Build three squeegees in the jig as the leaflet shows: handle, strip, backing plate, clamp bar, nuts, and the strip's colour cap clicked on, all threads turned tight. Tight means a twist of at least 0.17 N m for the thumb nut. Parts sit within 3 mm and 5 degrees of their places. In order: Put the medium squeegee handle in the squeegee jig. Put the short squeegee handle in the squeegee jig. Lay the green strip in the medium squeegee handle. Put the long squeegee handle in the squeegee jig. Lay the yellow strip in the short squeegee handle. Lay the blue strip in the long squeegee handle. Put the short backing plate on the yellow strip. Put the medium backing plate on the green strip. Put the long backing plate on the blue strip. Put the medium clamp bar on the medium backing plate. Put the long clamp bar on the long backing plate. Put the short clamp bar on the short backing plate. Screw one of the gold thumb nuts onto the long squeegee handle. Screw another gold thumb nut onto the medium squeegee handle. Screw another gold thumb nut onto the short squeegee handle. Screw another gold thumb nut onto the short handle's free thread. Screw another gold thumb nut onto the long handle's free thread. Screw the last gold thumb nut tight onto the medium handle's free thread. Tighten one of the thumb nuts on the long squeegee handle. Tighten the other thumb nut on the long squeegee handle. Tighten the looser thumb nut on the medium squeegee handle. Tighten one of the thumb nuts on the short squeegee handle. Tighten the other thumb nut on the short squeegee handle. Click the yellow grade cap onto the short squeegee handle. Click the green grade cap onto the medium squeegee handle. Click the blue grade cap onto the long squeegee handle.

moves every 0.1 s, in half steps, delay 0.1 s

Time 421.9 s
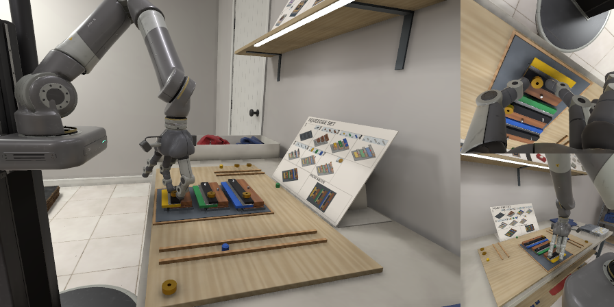C513 R462566417496600503423495564031t500472676i530624657m500526679r470623659e416429468

R501498502500390500500r500503497
R501498502500390500500
R500500500500388500500
R498500501500390500500
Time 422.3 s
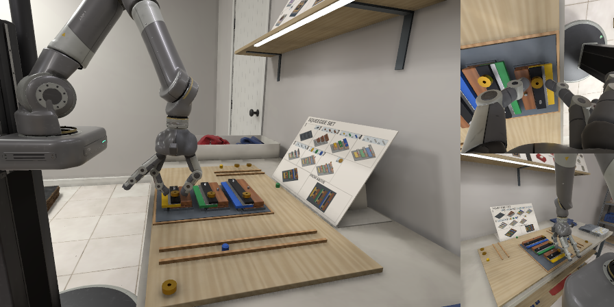C513 R462566417495600499402495482031t500472676i530624657m500526679r470623659e414422457

R498500501500390500500
R500500500500390500500
R500500500500390500500
R500500500500390500500
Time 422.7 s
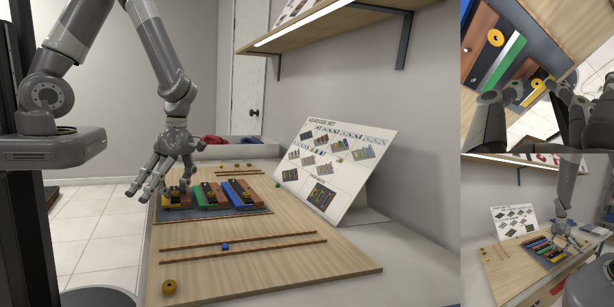C513 R462566417497600496450495413031t500472676i530624657m500526679r470622659e411418447

R499500498500390500500
R499498498500390500500
R500498500500392500500
R498500501500394500500
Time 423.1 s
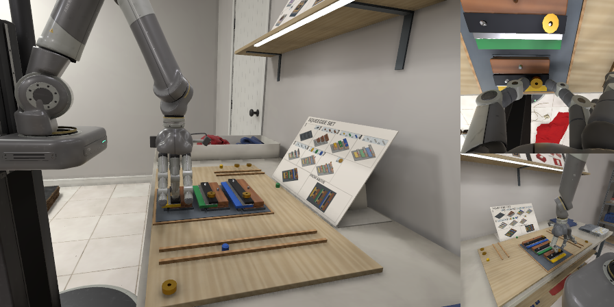C513 R462566417501600495533495406031t500472676i530624657m500526679r470622659e409415438

R500500500500398500500
R499500498500402500500
R499500498500404500500
R500500500500406500500
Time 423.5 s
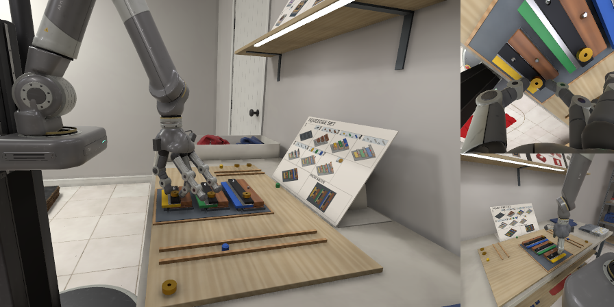C513 R462566417505600497590495457031t500472676i530624657m500526679r470622659e407414431

R500500500501404502500
R500500500501404502500
R499500498500404500500
R499500498500404500500
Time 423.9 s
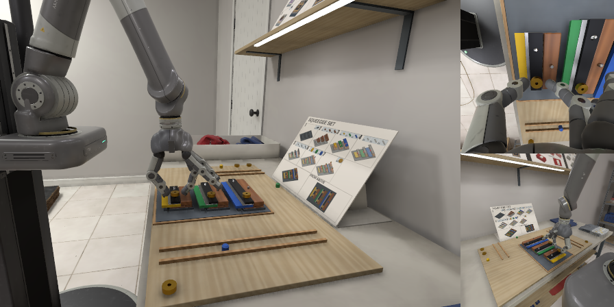C513 R462566417505600501595495530031t500472676i530624657m500526679r470622659e406413425

R500500500500404500500
R502500499500402500500
R500500500501400502500
R500500500501398502500
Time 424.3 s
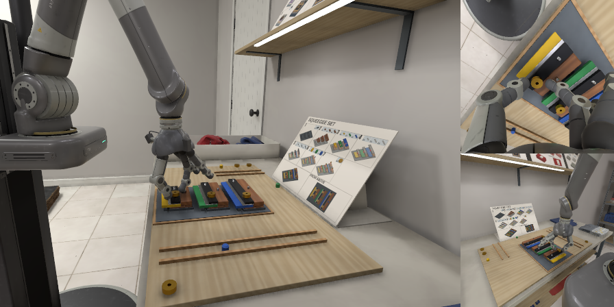C513 R462566417503600504548495587031t500472676i530624657m500526679r470622659e407413419

R502500499500398500500
R500500500500394500500
R500500500500392500500
R503500500500390500500
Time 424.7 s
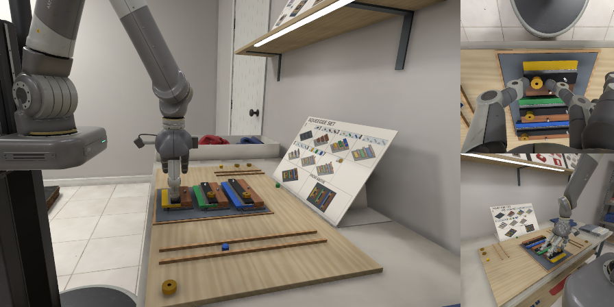C513 R461566417498600505469495595031t500472676i530624657m500526679r470622659e408414414

R500500500500390500500
R500500500500404500500
R500500500500432500500
R500500500500452500500
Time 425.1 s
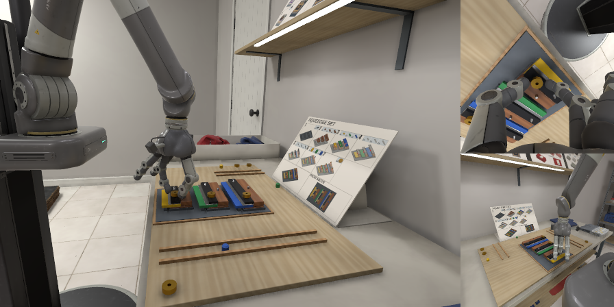C513 R462566417495600502412495547031t500472676i530624657m500526679r470622659e409415410

R501500502500458500500
R500500500500458500500
R500500500500464500500e498504484
R498500501500480500500
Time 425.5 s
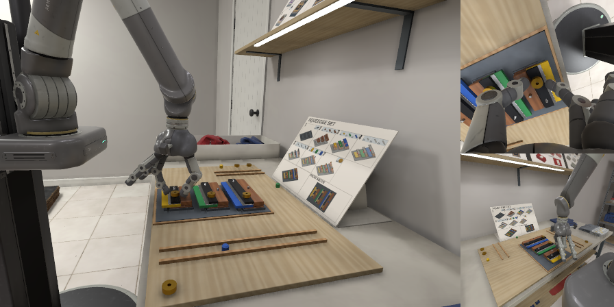C513 R462566417495600501401495515031t500472676i530624657m500526679r470622659e409416408

hold
hold
hold
Rt500505500m500494500r500502498
hold
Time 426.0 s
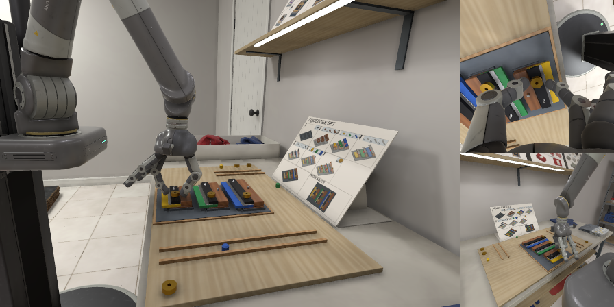C513 R462566417495600500401495509031t500472676i530624657m500526679r470622659e409416407

Rt500505500m500494500
Rt500501500m500494500
Rm500497500
Rt500504499i500498502m500495498r500502498
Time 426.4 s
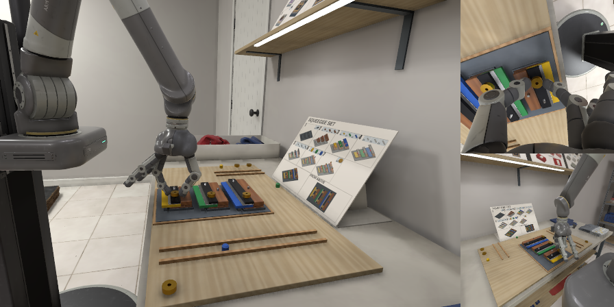C513 R462566417495600500401495510021t500475676i530624657m500520679r470621660e409416407

Ri500494505r500499501
Rt500505499i500493506m500495498r500498502
Ri500492506r500498502
Ri500493505m500494498r500498502
Ri500494505
